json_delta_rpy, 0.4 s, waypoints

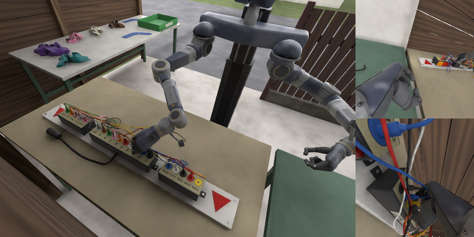R 689 -216 868, 6 -72 -69, 100 1 8, 0, tips 15 36 106, 18 57 109, 7 45 63, -10 43 56, -22 42 51. L 394 429 921, 8 -82 -57, -100 -9 0, 11, tips 17 -29 107, 17 -66 108, 7 -43 74, -10 -40 66, -21 -40 59. Base. Camera 996 136 1482, -64 -32 -70, -50 87 6

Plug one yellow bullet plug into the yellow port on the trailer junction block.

{"right": {"position": {"x": -1.6, "y": 1.0, "z": -15.1}, "rotation": {"roll": 0.3, "pitch": 0.6, "yaw": 0.1}, "thumb": {"thumb_x": 6.7, "thumb_y": 26.9, "thumb_z": -19.6}, "index": {"index_x": 7.1, "index_y": -26.8, "index_z": -22.3}, "middle": {"middle_x": 0.0, "middle_y": -0.7, "middle_z": -0.2}, "ring": {"ring_x": -0.1, "ring_y": 0.0, "ring_z": 0.1}, "little": {"little_x": 0.7, "little_y": -0.8, "little_z": 0.8}}, "left": {"position": {"x": 0.6, "y": -0.1, "z": -0.3}, "rotation": {"roll": 0.1, "pitch": 0.1, "yaw": 0.0}, "thumb": {"thumb_x": -0.6, "thumb_y": 0.4, "thumb_z": -0.6}, "index": {"index_x": -0.3, "index_y": 0.1, "index_z": 0.0}, "middle": {"middle_x": 0.0, "middle_y": 0.0, "middle_z": 0.1}, "little": {"little_x": -0.6, "little_y": 0.0, "little_z": -0.5}}, "base": {"forward": 0.0, "left": -0.1, "turn_left": 0.0}}
